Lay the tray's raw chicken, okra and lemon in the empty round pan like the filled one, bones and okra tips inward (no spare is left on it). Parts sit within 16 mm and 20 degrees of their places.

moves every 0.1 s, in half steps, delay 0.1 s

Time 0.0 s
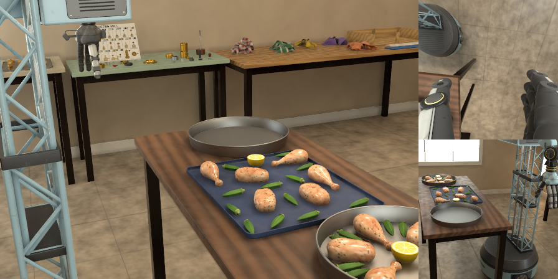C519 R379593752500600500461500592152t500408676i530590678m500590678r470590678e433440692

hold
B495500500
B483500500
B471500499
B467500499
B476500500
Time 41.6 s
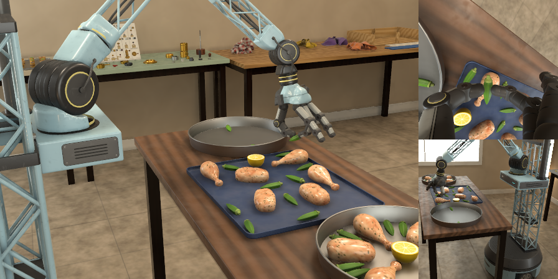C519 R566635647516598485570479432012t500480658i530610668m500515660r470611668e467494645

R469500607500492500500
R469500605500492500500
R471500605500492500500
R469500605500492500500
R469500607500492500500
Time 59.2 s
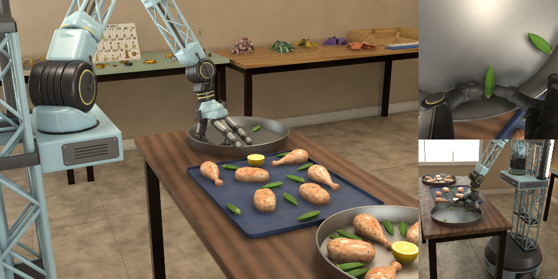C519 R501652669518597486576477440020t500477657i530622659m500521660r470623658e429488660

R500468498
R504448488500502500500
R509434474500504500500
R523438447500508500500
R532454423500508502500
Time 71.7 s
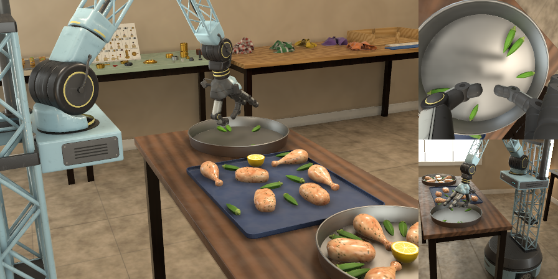C519 R514635700515597516565478573021t500477658i530625657m500521660r470625657e457477632

R525500393498474500500e525482439
R527500393498474502500e525486439
R527500391498474502500e525488443
R527500393498474500500e521488445
R527500395498474500500e517492450
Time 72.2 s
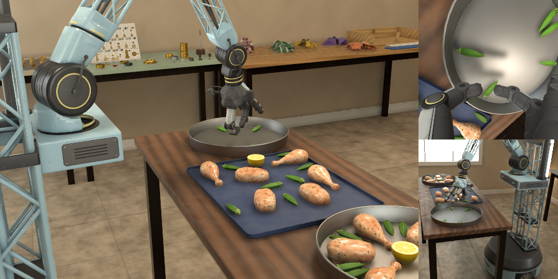C519 R522635669510598519543479588021t500477658i530625657m500521660r470625657e463472615

R528502397498476502500e519494452
R526500397498476502500e523496441
R526500397498474500500e526496433
R528500395500474500500e524498429
R528500395500474500500e524500429
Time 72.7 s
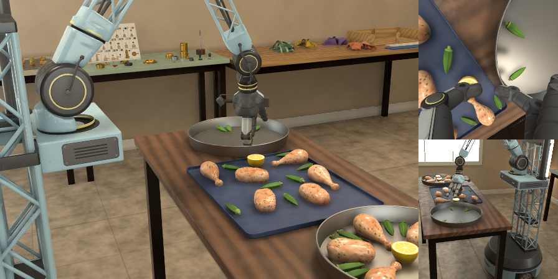C519 R528635644505598520524479595021t500477658i530625657m500521660r470625657e469470599

R527500393498474500500e522502429
R525500393498474500500e520504433
R527502393498474500500e518508436
R527502395498474500500
R526508397498474500500
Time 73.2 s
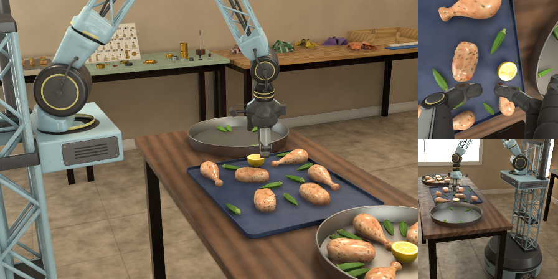C519 R536636613500598520497480598021t500477658i530625657m500521660r470625657e475471580

R524514403498474500500
R520520421498474500500
R515522444498476500500
R507518470498484500500
R504508490
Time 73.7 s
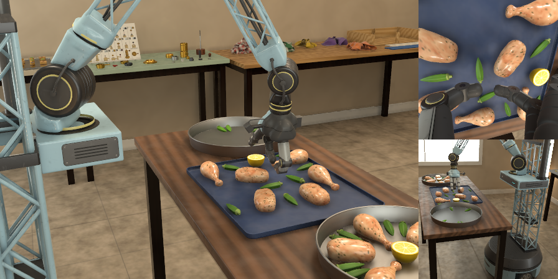C519 R542639590495598519473481594021t500477658i530625657m500521660r470625657e481476565

R500500500500498500500
hold
hold
R500522500
R500544500
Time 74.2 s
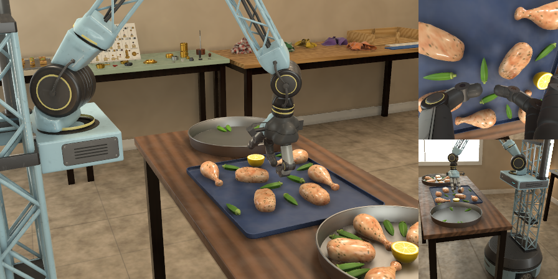C519 R542640588495598518470481593021t500477658i530625657m500521660r470625657e482476564

R500552498
R500544498
R500532500
R500522500t500502500m500499500
R500512500t500505500m500495500
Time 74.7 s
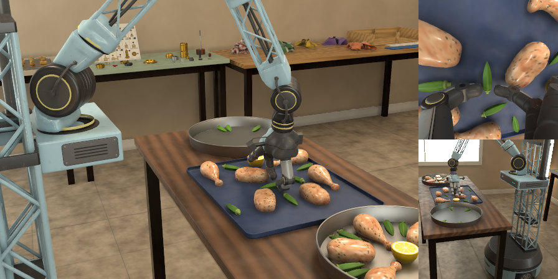C519 R542651588494598518470481593021t500477658i530625657m500521660r470625657e489483563

hold
Rt500504500
Rt500503500m500495500
Rt500498500m500500501
Rt500500499i500498501m500497499r500497503
Ri500496504r500494505
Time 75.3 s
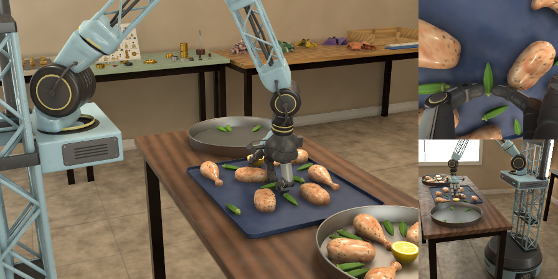C519 R542653588495598518470481593012t500481658i530625657m500516660r470625657e490484563

Rt500502499i500495504m500497498r500493506
Ri500492506m500497499
Rr500494504
Ri500493505r500495504
Ri500495504r500495504
